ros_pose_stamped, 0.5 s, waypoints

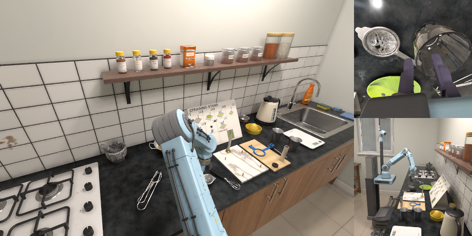R 492 -215 85, -5 9 -99, -50 86 10, 28. Base. Camera 22 145 731, 79 -38 -48, -43 -90 0
pose: {position: {x: 0.4920, y: -0.2146, z: 0.0850}, orientation: {x: 0.262, y: -0.964, z: -0.051, w: 0.014}}
gripper: {position: 0.0280}
base: {forward: 0.0000, left: 0.0000, turn_left: 0.000}

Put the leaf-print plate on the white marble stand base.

pose: {position: {x: 0.5337, y: -0.1927, z: 0.1077}, orientation: {x: 0.124, y: -0.976, z: -0.178, w: -0.028}}
